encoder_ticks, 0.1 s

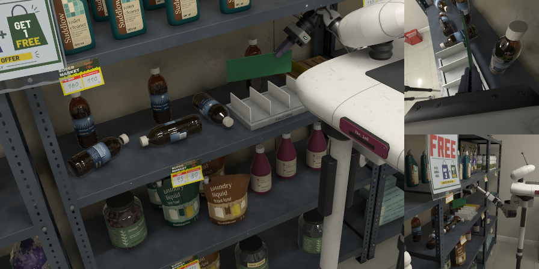R joints 62 88 -53 78 -58 96 -49, 772 -115 1175, 19 74 -65, 97 -23 2, 3. Torso joints 624. Base. Camera -581 787 1881, 78 -32 -54, -44 -89 -10
2753,3052,1448,2935,1392,3145,1492,3,624,0,0,2048

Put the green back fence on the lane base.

2657,3087,1433,2764,1405,3237,1360,0,624,0,0,2048
